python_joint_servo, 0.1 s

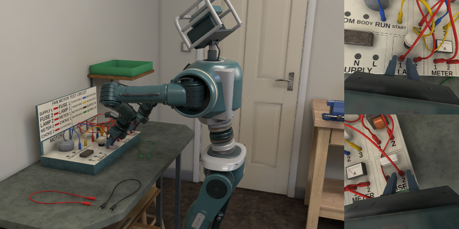R joints 75 57 -102 107 38 -56 77, 520 -276 78, 55 -6 -83, -10 -99 0, 26. L joints 88 10 -119 92 45 -58 96, 523 -12 79, 57 -9 -82, -16 -99 0, 25. Torso joints 461. Base. Camera -290 1482 701, 30 -91 -27, -95 -32 1
right.servo_j([1.304, 0.996, -1.784, 1.875, 0.664, -0.982, 1.343])
right.gripper.move(0.026)
left.servo_j([1.533, 0.174, -2.071, 1.613, 0.792, -1.016, 1.682])
left.gripper.move(0.025)
torso.move(0.461)
base.move(0.000, 0.000, 0.000)

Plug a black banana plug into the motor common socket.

right.servo_j([1.305, 1.000, -1.783, 1.882, 0.664, -0.987, 1.344])
left.servo_j([1.536, 0.177, -2.070, 1.617, 0.794, -1.018, 1.681])
